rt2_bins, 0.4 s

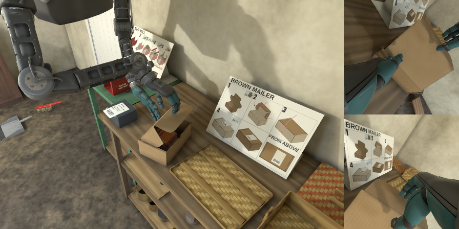R 500 -36 228, 19 1 -98, 98 4 19, 56, tips 15 12 125, 21 82 126, 4 83 125, -12 83 122. L 341 -48 135, 32 -90 -31, -71 -44 55, 30, tips 55 -103 74, 27 -144 97, 5 -153 102, -17 -145 98. Base. Camera 935 -673 832, -42 64 -64, 83 55 0

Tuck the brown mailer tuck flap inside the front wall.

0 130 128 107 127 139 126 108 128 128 128 128 128 128 128 128 128 128 128 128 128 128 128 128 128 128 175 128 128 128 128 128 128 128 126 126 128 128 128 128 128 128
